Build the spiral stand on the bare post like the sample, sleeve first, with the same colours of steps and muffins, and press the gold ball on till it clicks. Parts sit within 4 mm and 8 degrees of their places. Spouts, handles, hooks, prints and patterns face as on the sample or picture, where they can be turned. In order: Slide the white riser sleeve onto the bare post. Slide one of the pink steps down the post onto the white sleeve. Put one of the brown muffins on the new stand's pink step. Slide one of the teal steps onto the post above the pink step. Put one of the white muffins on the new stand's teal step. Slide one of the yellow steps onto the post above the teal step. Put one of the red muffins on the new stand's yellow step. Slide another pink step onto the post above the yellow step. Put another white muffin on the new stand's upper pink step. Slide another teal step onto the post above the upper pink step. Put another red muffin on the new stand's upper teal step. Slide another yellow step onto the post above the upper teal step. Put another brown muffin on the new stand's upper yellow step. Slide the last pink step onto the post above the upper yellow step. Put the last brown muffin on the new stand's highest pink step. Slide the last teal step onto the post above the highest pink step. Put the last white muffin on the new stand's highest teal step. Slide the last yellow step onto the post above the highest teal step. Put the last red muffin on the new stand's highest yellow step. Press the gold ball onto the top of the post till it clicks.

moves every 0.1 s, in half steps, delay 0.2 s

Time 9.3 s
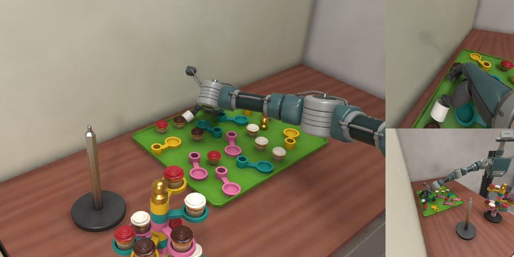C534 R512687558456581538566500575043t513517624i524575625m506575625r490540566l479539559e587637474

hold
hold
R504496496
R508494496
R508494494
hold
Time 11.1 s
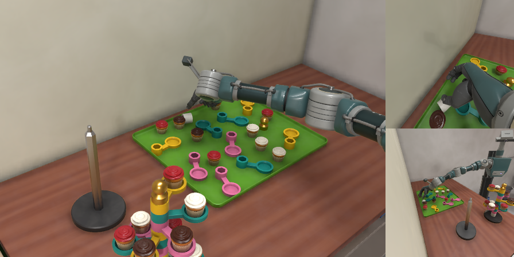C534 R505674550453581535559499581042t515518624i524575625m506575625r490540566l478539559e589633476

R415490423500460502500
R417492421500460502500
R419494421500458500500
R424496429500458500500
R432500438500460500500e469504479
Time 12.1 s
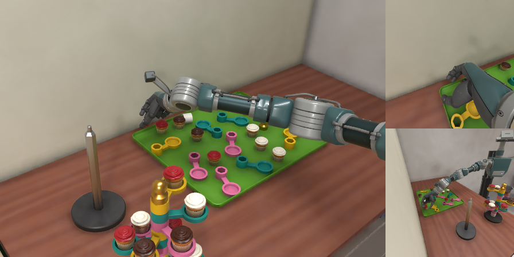C534 R469673519442581499497499600042t515518624i524575625m506575625r490540566l478539559e579637470

hold
hold
hold
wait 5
R502498498e496486502
Re498474506
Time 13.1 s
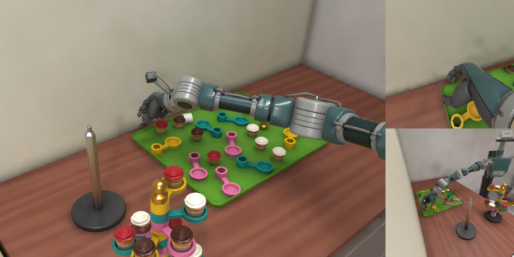C534 R469673519442581497493499600042t515518624i524575625m506575625r490540566l478539559e580637470

Re500470506
R504494498e498474504
Re496478502
Re492476502
Re494478500
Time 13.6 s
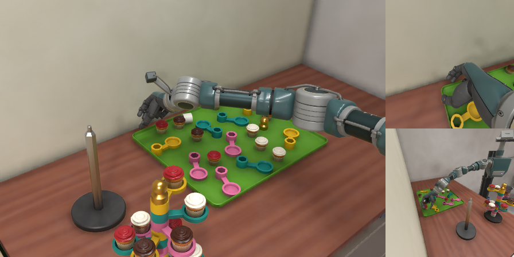C534 R469673519442581497493499600042t515518624i524575625m506575625r490540566l478539559e580631472

Re494478500
Re496480498
R502496498e494480496
Re490480496
Re490480496
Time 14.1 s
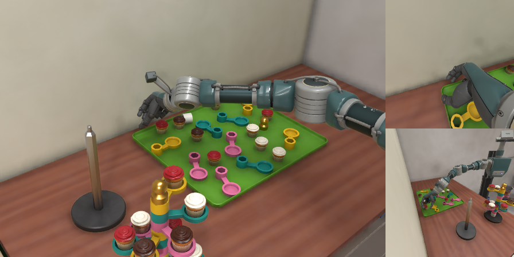C534 R469673519442581497493499600042t515518624i524575625m506575625r490540566l478539559e580624473

Re492482496
R502496496500500502500e492482496
R504496496e492478496
hold
R504496498
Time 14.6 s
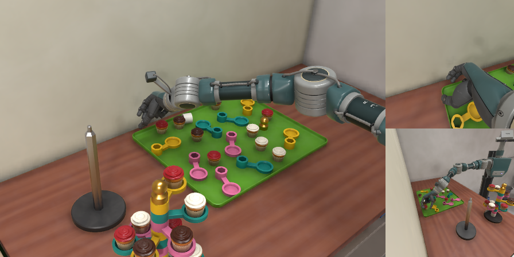C534 R469673519441581497493500600042t515518624i524575625m506575625r490540566l478539559e579619473

hold
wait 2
B499500495
B495499482
B490497464
B486495450
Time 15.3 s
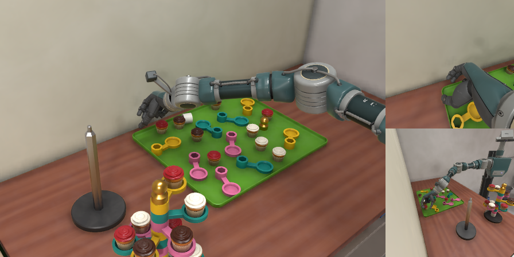C534 R469673519441581497494499600042t515518624i524575625m506575625r490540566l478539559e579617473

B486495447
B489496458
B494498479
hold
hold
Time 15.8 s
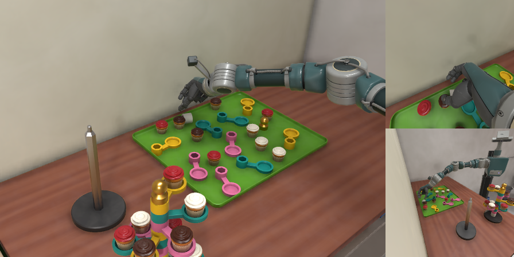C534 R504672549441581506510500600042t515518624i524575625m506575625r490540566l478539559e604617486

hold
hold
hold
hold
hold
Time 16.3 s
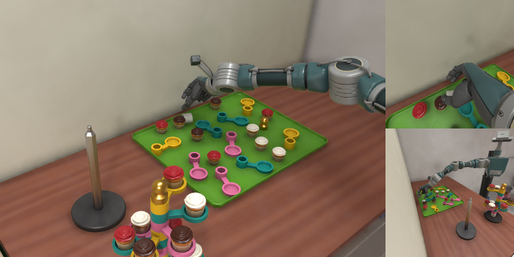C534 R502673547442581506509499600042t515518624i524575625m506575625r490540566l478539559e603617485

hold
R504500497502496498500
R506504497501488496500
R507510496503478493500
R509514496502470491500
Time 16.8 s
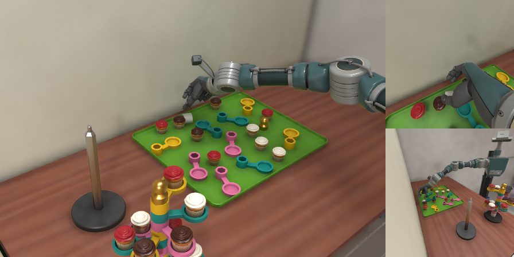C534 R502673548442582505507499600042t515518624i524575625m506575625r490540566l478539559e603617485

R509518496504466489500
R509518496506466489500
R509518494506468491500
R509518494506472491500
R507522495505480493500
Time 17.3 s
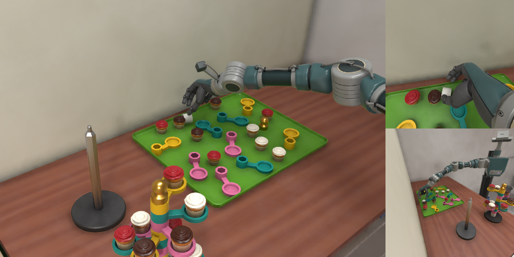C534 R504678547451587492478496597042t515518624i524575625m506575625r490540566l478539559e605619486

R505526495503488495500
R503530493502494500500
R503526495
R503516495
R505506495500500500500
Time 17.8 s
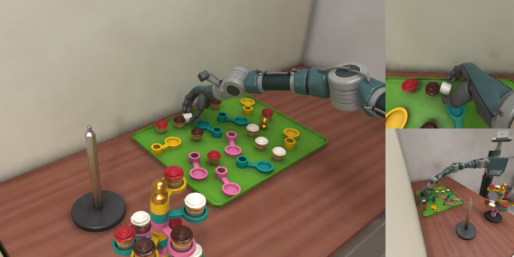C534 R505685547454588489467495594042t515518624i524575625m506575625r490540566l478539559e604622485

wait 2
R503496495
hold
Rt500503500i500498500m500498500
R501498496t500508500i500492500m500492500
R501500494500502500500t500506500i500494500m500495500
Rt500505500i500498500m500499500l501500500
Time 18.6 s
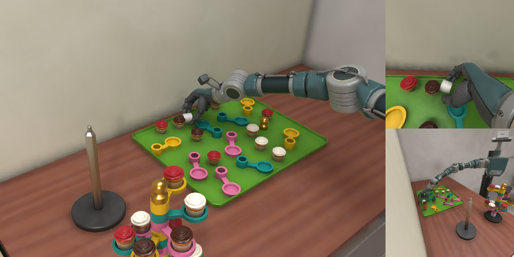C534 R505687547454588489467495594041t515519624i524575625m506575625r490540566l478539559e603623485

R503498493t501509498i499497499m500497499r500500497l501500498
Rt501512497i499495498m500495498
Ri499494499r500500497l501500497
Ri500493499m500494499r500500497
Rr500500497l501501498
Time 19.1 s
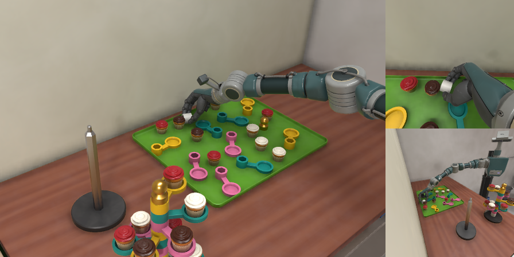C534 R504687547454588489468495595028t515527624i523570625m506570625r490540564l479539558e602623484

R506492497r500500497l500500498
R507488496r500500497l500500498
R507478496
R507470495i499495499m500495498r500501498l500501498
R503460493500498498500
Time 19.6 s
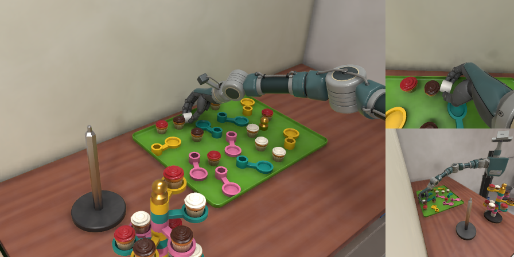C534 R505686547455588489468495595028t515526624i524568625m506569625r490540559l479539554e603622485

R500454490501492494500
R492442481504484489500r500501499l500501499
R488432470507478484500
R482426459509472482500e483470495
R478426451510470480500r499501499l500501499
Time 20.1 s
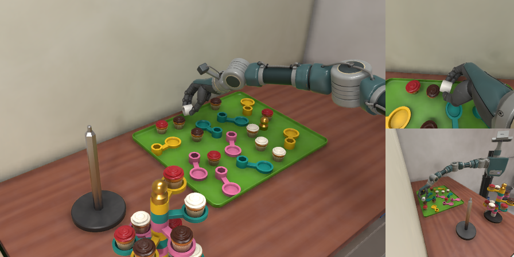C534 R504677546459590488463495593028t515526624i524569625m506569625r490541558l479541552e604619486

R473430444512468477500
R472434440512468479500
R472436438515468481500
R471436434517468480500
R467438427517468480500
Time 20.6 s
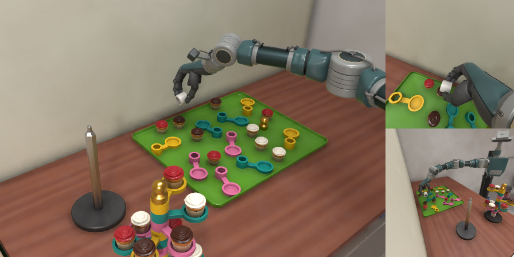C534 R499660534479597489439496579028t515526624i524569625m506569625r490542556l478542551e600612484

R464438421517468482500
R461438418519468484500
R461438414520468486500e462466471
R458440408520468486500
R457440405520468488500
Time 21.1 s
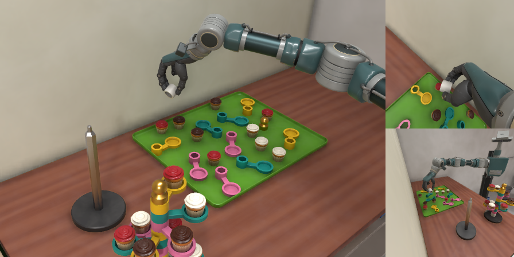C534 R489643515498600502417497556028t515526624i524569625m506569625r490542556l478542551e590603478

R454444401522466489500
R454446401523468491500
R456450403523468491500
R459454406523468493500
R462462412524468495500e465476456
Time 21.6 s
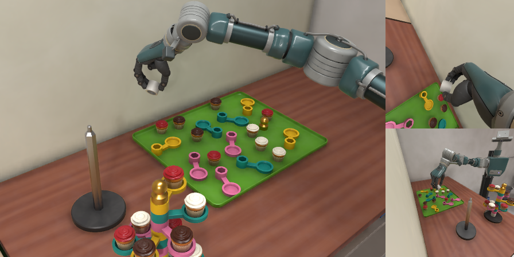C534 R479630494504598520405497532028t515526624i524569625m506569625r490542556l478542551e581597470

R465466417524468495500
R469472425524468497500
R472476430524468499500
R475482438525468501500
R479484443525468501500
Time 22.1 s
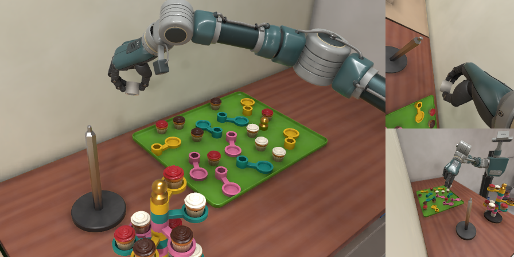C534 R468620473500591541400498504028t515526624i524569625m506569625r490542556l478542551e573591460

R481488447523468504500
R482490451524466506500
R485494454524466506500
R486496460524468508500e503500504
R486498460522468508500
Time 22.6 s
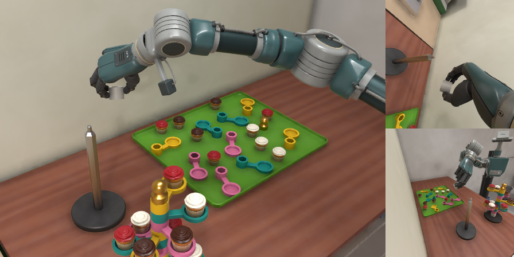C534 R461616460484581557403499475028t515526624i524569625m506569625r490542556l478542551e571591457

R488498462522468510500
R489504463523468512500
R489506465521468512500
R490508467519468513500
R489510465519468515500
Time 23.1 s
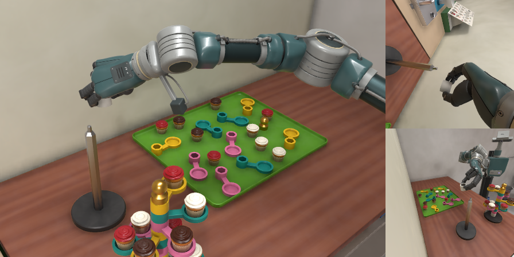C534 R456616450461566564414500449028t515526624i524569625m506569625r490542556l478542551e573592459

R488514470517470515500
R489518474515474513500t499510498r500501499
R492520479510482510500
R497522484505490505500
R498512492
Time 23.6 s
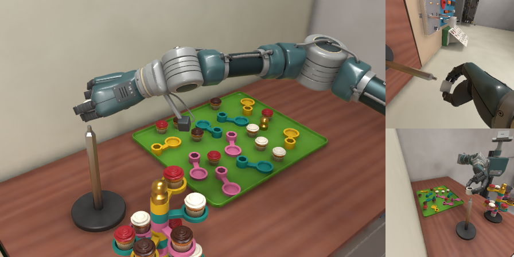C534 R452618443438550560431500428028t515526624i524569625m506569625r490542556l478542551e574596462

R501504496500498502500
hold
R504500497
Rt502510498
hold
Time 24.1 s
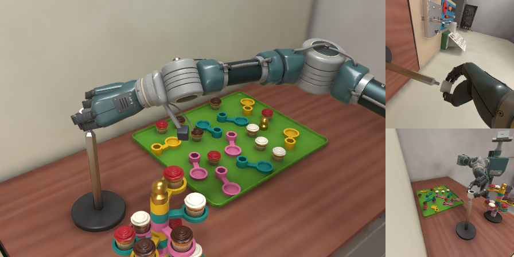C534 R451622441433547558435500424028t514526624i524568625m506569625r490543556l478542551e574598463

hold
hold
R502508498498500498500
R502520498495500497500e497500496
R502530498e498508498
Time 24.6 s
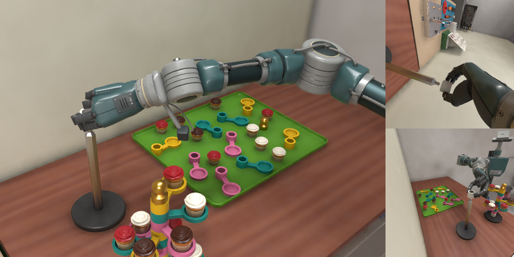C534 R451622441433547558435500424028t515526624i524568625m506569625r490543556l478542551e574598463

R504532497e496516501
R504538497e498522502
R504538497e496520501
R504538497e498516500
R502538498e496520499
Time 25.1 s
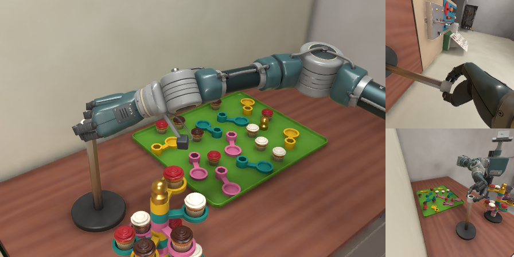C534 R451629441434549557435499424028t515526624i524568625m506569625r490543556l478542551e574601463

R502548500500500500500
R502562498
R504580497
R504592497
R504600497
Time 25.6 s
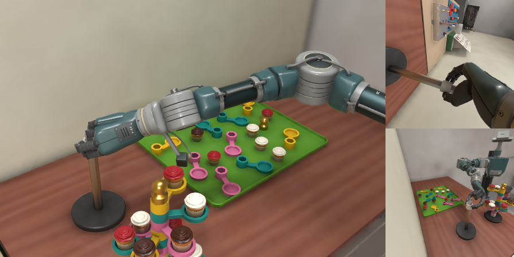C534 R451642441434549557435499424028t515526624i524568625m506569625r490543556l478542551e573607464

R502600498
R504602497
R504598499
R504586499
R502568498
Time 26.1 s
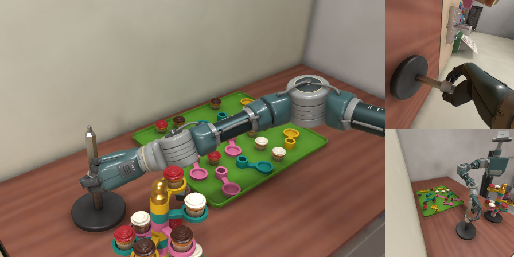C534 R450666441434549557435499424028t515526624i524568625m506569625r490543556l478542551e572622462

R502548498e495528485
R504534497
R504516497
R504508499
hold
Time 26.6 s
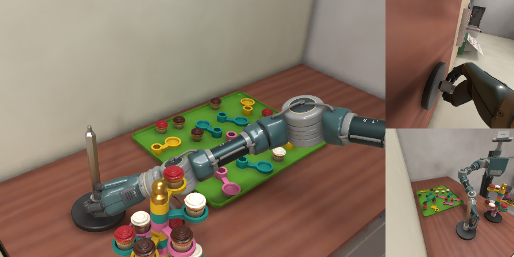C534 R451683441434549556435499424028t515526624i524568625m506569625r490543556l478542551e572632459

hold
R502498498
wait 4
R500498498
hold
hold
hold
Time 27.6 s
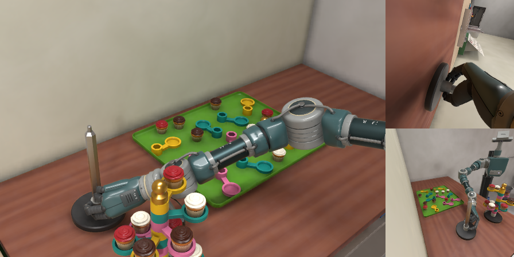C534 R451684441434549557435499424028t515526624i524568625m506569625r490543556l478542551e571633459

Rt500505499i500498499m500497499
R502500498t500499500i500499500m500499500
Ri500501500m500501500
Rt500499500i500502500m500502500
Rt500499500i500503500m500503500
Rt500498500i500503500m500503500
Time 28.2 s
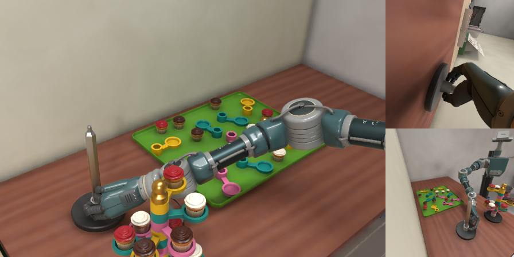C534 R450684441434549557435499424030t515524624i524569625m506569625r490543556l478542551e571633458

Rt500495500i500505500m500504500r500499504l501498502
R504496497m500504500r500499503l500499503
R509484494500500498500t500496500r500498507l501498506
R517470491497500496500r500499504l500499504
R531458484492500491500
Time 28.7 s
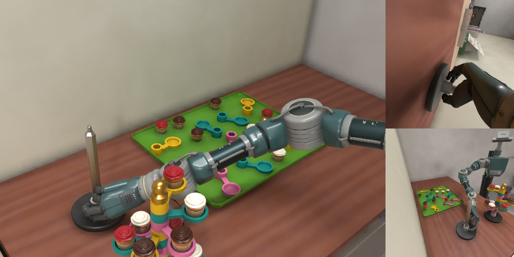C534 R450685441434549556435499424040t515520624i524575625m506574625r490542558l478541553e571633458

R545456481487500484500r500500502l500500502
R555458487482506481500r500499503
R555466499482514479500r500500502
R551476519484522481500r500500502l501500501
R544480536484530483500
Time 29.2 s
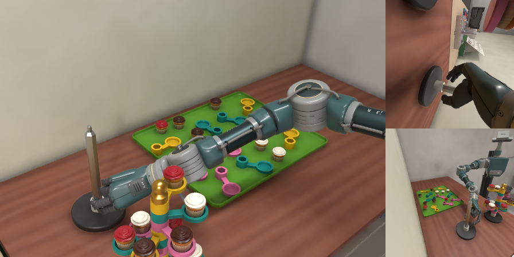C534 R459676438440560553434499425043t514518624i524575625m506576625r490540564l478540558e575623465

R539484545484534483500l500500501
R538484548485536485500l500499501
R538484548485536487500e517482515
R538486550485536487500
R538488546484536489500
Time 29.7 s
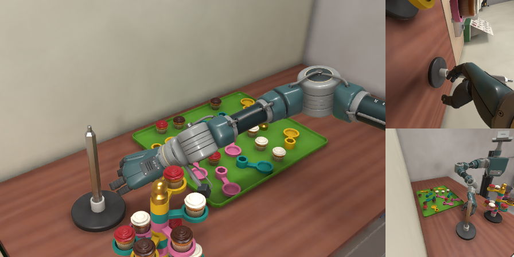C534 R471672447464575555417501444043t514518624i524575625m506576625r490540566l478539559e580617471

R535490544482536489500
R533490542482536491500
R530490541482534491500
R530492539482534493500
R528492537481536496500
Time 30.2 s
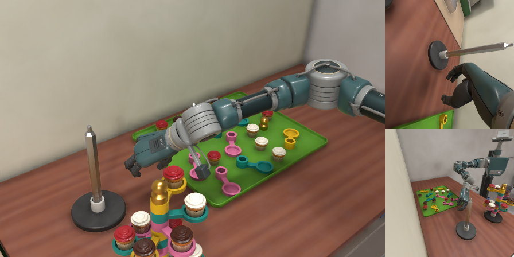C534 R480670459489586550404503473043t514518624i524575625m506576625r490540566l478539560e584615474

R527496535481536496500
R527498535481536496500
R527496533481536498500
R525496532482536500500
R525498532480534502500e514494511
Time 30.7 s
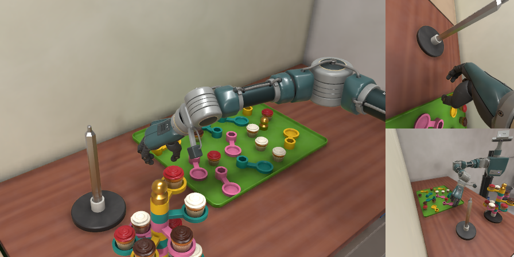C534 R488669469508594534400506506043t514518624i524575625m506576625r490540566l478539560e588614477

R524498530480534502500
R524498530480536504500
R524498528482536503500
R524502528483536505500
R524500528483536505500
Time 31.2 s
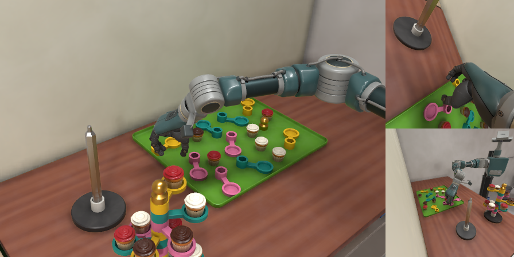C534 R494669477514598513407508535043t514518624i524575625m506576625r490540566l478539560e593614480

R523502526481534508500
R523500526483534509500
R525502524483536509500
R523502524484536511500
R523504524484536511500
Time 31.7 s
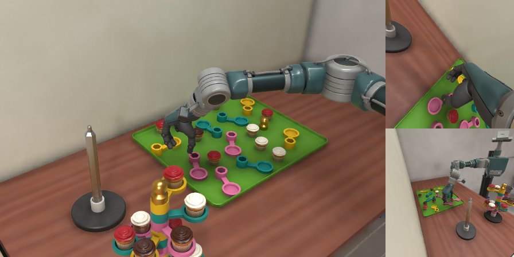C534 R499670483509599496420510559043t514518624i524575625m506576625r490540566l478539560e598615483

R523504524486536513500
R525506522486536513500
R522506520487534515500
R522508520489536514500
R522510518489536514500
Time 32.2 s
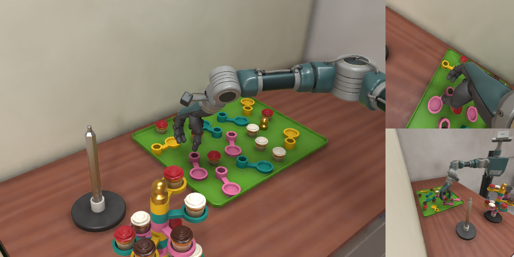C534 R504671488495598481441512580043t514518624i524575625m506576625r490540566l478539560e605616486

R522514518491536516500
R522516516491534516500
R516518511493532516500
R514520507494528513500
R509522502496520511500
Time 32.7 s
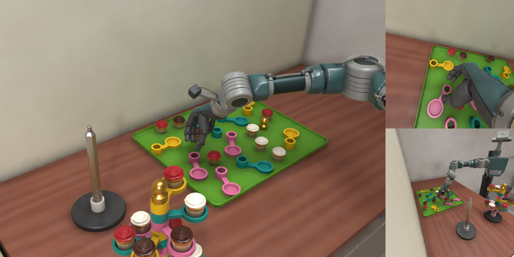C534 R508674493475594477466514593043t514518624i524575625m506576625r490540566l478539560e613617489

R506518501497514507500
R502510498499508504500
R502504498
hold
hold
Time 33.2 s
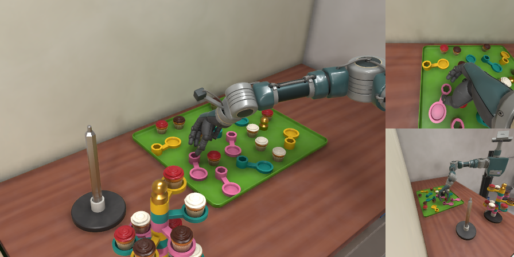C534 R510679495463590478482516597043t514518624i524575625m506576625r490540566l478539560e615618489

hold
R502512498502502500500t501502500i500498500m500498500
R502526498504502501500t501504500i500499500m500499500e489498498
R502534498t500502500i500499500m500499500e487502496
R502528498t500503500i500499500m500499500
R504522497502500500500t500507499i499496500m500496500r500500498l500501498
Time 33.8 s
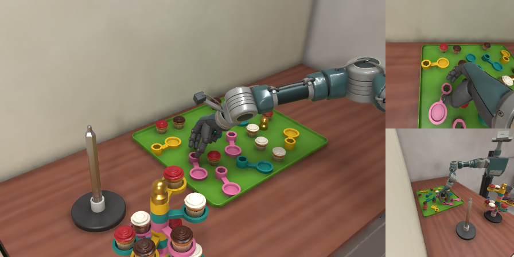C534 R510682495463591480482514597040t515519624i524574625m506575625r490540566l478539560e614618489

Rt500501500i500499500m500499500r500500501l501500500
R502500498t500497500i500501500r500500501
Rr500500501l500500501
hold
hold
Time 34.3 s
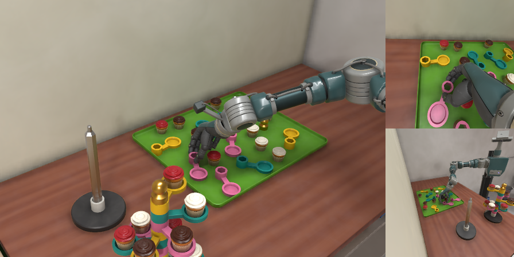C534 R510687495463591481482513598036t515522624i524573625m506573625r490540566l479539559e613619489

Rt500502500i500498500m500498500
R502500498t500508500i500492500m500492500
Rt500503500i500497500m500498500
Rt500506499i500498499m500498499r500500499l501500499
Rt501512497i499496499m500496498r500500497l501500497
Rt502519495i499492498m500491497
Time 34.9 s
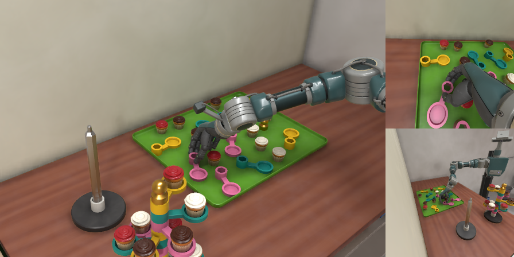C534 R510687495463591481482513598030t515524624i524569625m506570625r490540566l478539560e613619489

Rr500500497l501500497
R502496498t501516496i499491498m499491497r500500497l501500498
R501484496500498500500l501500498
R496466491500496500500r500500497l500500498
R481444475500490500500l500500498
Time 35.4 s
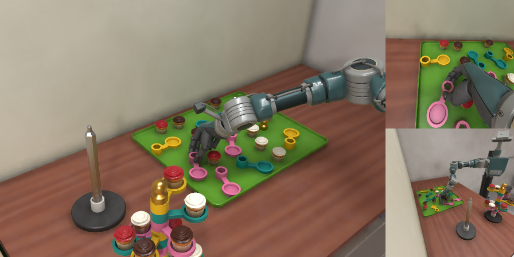C534 R510687495463591481482513598026t515527624i523568625m506569624r490540562l479539556e613619489

R463428456500480500500
R451420438500472500500r500501497l500501498
R448416433500468500500
R445418429500466500500
R445422429500464500500
